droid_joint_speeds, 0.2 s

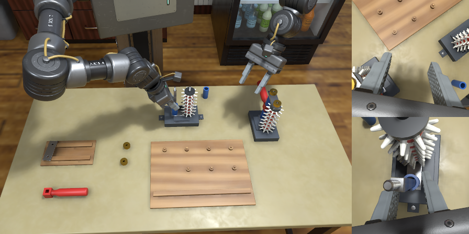R joints 88 14 -110 123 -43 -19 -81, 367 31 852, 0 50 -87, 100 0 0, 32. L joints 114 61 -114 127 -50 5 -84, 473 257 990, 24 -45 -86, -89 -46 0, 52. Torso joints 707. Base. Camera 1020 -176 1672, -57 19 -80, 29 96 2

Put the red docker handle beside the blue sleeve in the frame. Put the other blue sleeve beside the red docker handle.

[0.48, 0.04, 0.28, 0.28, -0.22, 0.34, 0.50, 0.71, -0.26, 0.13, -0.01, 0.21, 0.23, -0.01, -0.55, 0.68, 0.000, 0.000, 0.000, 0.00]
